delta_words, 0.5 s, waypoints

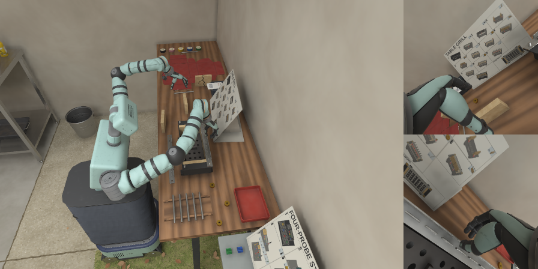R 39 1011 978, -26 96 -11, 96 26 -5, 14, tips 13 26 104, 20 52 105, 5 52 105. L -146 945 1347, 0 100 0, -95 0 -30, 81, tips 13 11 103, 20 -86 105, 5 -89 105. Base. Camera 2026, 0 72 70, 100 0 0

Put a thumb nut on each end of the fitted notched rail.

R right 20 up 6 near 79 tipaway 1 ccw 8 tipright 3 open 27t500487500i500512500m500514500 L right 38 down 48 away 42 cw 1 close 27t500481501i500513500m501519500 B500500500
